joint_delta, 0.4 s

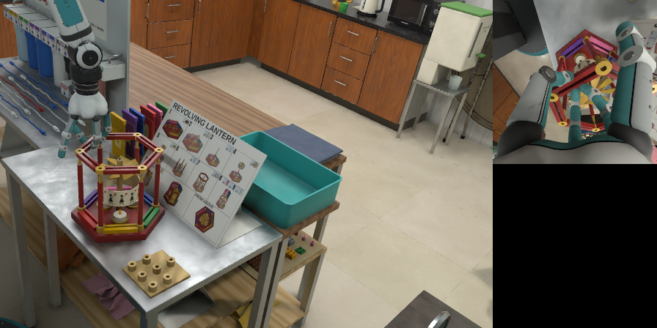R joints 18 27 133 -4 19 50, 417 -121 1030, 2 -3 -100, 44 -90 3, 17, tips 0 -17 146, 90 -29 145, 8 13 145, -8 13 145, -89 -29 145. Torso joints 883. Base. Camera -258 -1159 1715, 70 51 -50, 65 -75 14

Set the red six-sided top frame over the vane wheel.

R498528490496486506485t500524484i500500500m501478489r499478490l500500500
